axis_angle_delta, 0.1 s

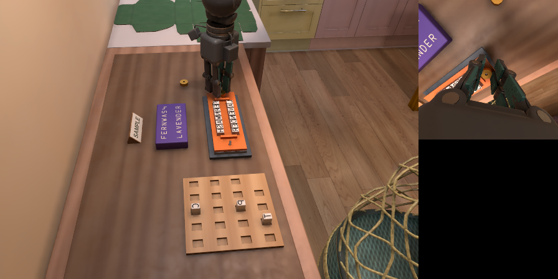R 720 -100 59, 1 0 -100, -62 -78 -1, 22. Camera 631 606 555, 11 -71 -70, -99 -16 1

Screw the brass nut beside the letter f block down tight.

position: -0.2 -0.2 0.0; rotation: 0.00 0.00 -1.00 12.0; gripper: 0.0
